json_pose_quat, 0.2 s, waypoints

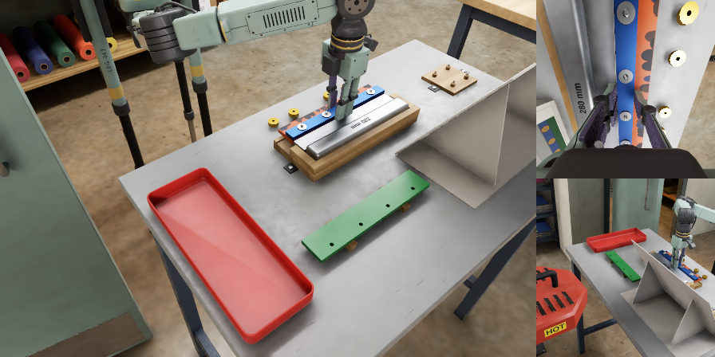R 741 276 55, 0 0 -100, -98 -18 0, 25. Base. Camera 1336 -186 603, -62 30 -73, 45 89 -1
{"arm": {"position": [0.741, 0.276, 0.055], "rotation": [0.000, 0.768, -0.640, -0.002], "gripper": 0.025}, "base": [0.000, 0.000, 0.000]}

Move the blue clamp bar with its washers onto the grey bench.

{"arm": {"position": [0.741, 0.276, 0.067], "rotation": [0.000, 0.769, -0.640, -0.002], "gripper": 0.015}}
